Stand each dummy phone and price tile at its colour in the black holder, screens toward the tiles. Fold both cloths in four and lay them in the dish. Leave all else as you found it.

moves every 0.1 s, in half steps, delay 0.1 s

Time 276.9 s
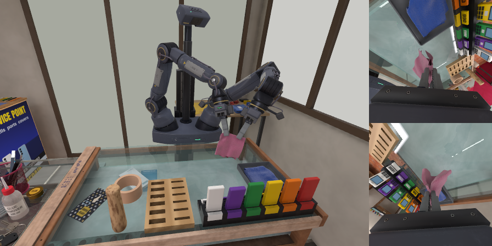C523 R546584411518588456536536586004e478505483 L557584406455588482464464414008e612527488

R531498480490482502500 L534498488490482502500
R533498480490482502500 L536498485490482502505
R533498478490482502500 L536498485490480502500
R533498478490482502500 L536498487490480502500
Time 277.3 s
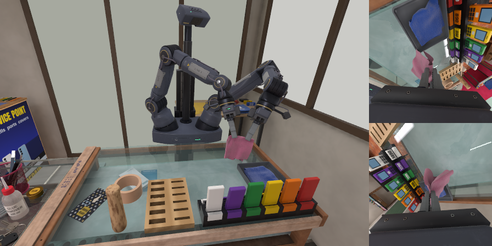C523 R553584406523585452523543587003e481507480 L565584403457585471476458413008e613525494

R533498480490482502500 L534498488490482502500
R535500480488480502500 L536498487488482502500
R535500480488480500500 L536500487490482502505
R535500478490480500500 L536500487490480500505
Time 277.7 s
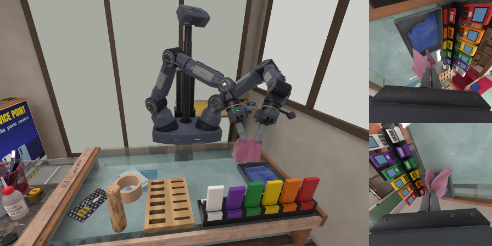C523 R561584401528582450511549586003e485511476 L573584399460582458489451414002e614524499

R535500478490482500500 L536500483490480500505
R532500474490482500500 L533500482490482500500
R530502472490482500500 L531502480490482500500
R527502467489482498500 L528502475489482498500
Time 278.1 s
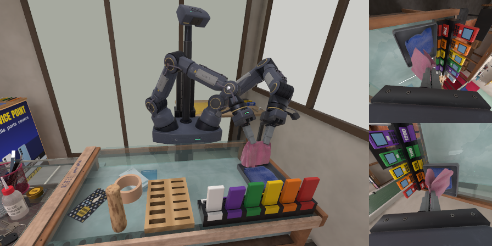C523 R569584395535578448499555583003e488515472 L581585395466578448501445417002e614523502

R524502465489484498500 L525502471489484498500
R516502467492488499500 L517502473492488499500
R511502472494492499500 L512502478494490499500
R503500485496496499500 L504500487496494499500
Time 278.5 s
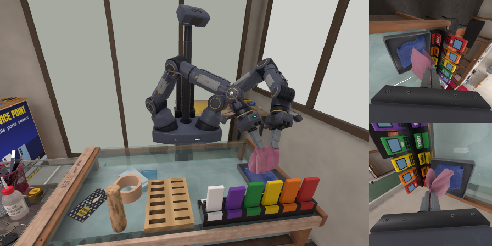C523 R574585388540575448491560579003e489520466 L585586389472575440509440421002e614523500

hold
hold
hold
hold
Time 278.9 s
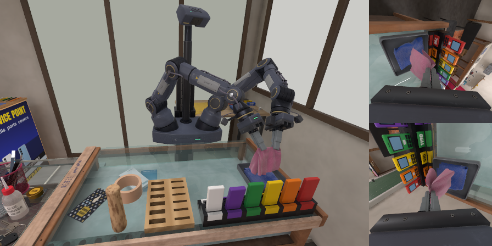C523 R574585386541574447490562578003e490521464 L586586388474574438510439422002e613523499

hold
L498498502
R496498503
hold
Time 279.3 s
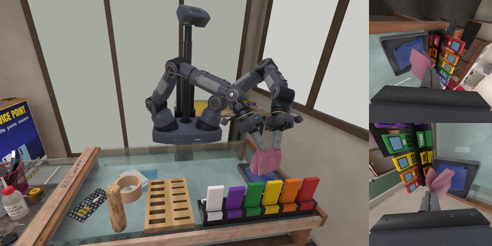C523 R574586386541574447490561578003e490521464 L586586388474574438510439422002e613523499

hold
hold
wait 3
R493484505502500500500 L495486505502500500500
R489472508506500501500 L492472510506500501500
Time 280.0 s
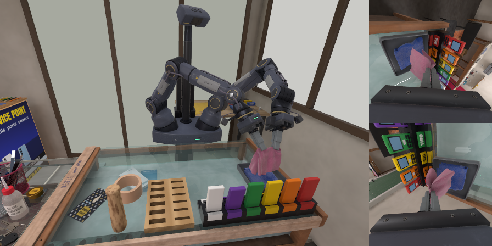C523 R574586387541574447490561578003e490521464 L586586388474574438510439422002e613523499

R482460513511500502500 L484458515511500502500
R475456519513500502500 L477454518513500502500
R466458524514500501500 L467456522514500501500e486488499
R458464526517500503500 L460466527518500501500e485490495
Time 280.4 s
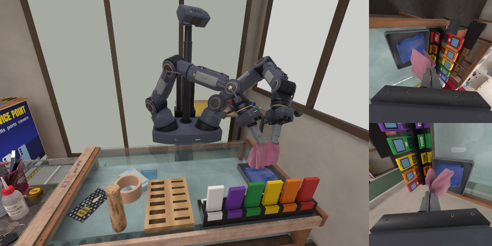C523 R571579389541578452490556582003e486519464 L583579390473578443511444418002e611520500

R454472528519500503500 L456472528519500503500e482488493
R449474531521500502500 L451474531519502503500
R443478533521502504500 L445478534519502503500
R441478535519502505500 L441478535521502502500
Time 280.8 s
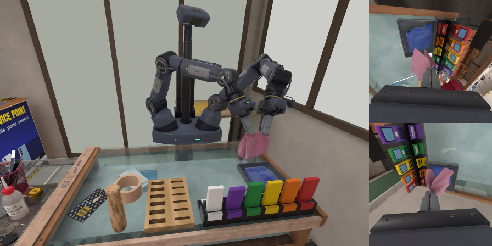C523 R562572395540584463489545589003e477515465 L574573396471584454511455411002e607517500

R441480535519502503500 L441480535521500502500
R439480535521500502500 L441480535521502502500
R441482535521500502500 L443482533518502501500
R443482533519502503500 L445482532518502501500
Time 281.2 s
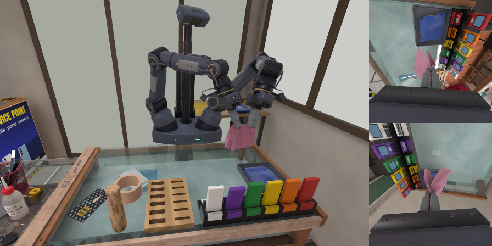C523 R551568402538589474489532594003e468511467 L563569403469589467511469406002e603515498

R445484532519502503500 L447482532519502503500
R445482532519502503500 L445482532519502503500
R443484533519502503500 L445484532519502503500
R442484531519502503500 L444486530518502501500
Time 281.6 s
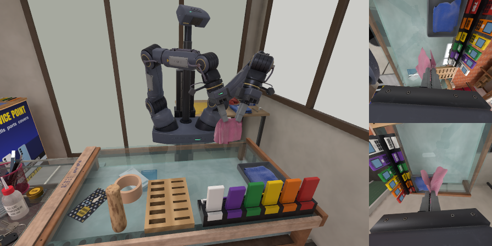C523 R539565408536592487490518598003e460509469 L551565409468592480510482402002e600514494

R443486533519502503500 L444486530518502501500
R444486530519502503500 L446486530518502501500
R456488526514502501500 L456488524514502501500
R467492518511502502500 L469492518511502502500
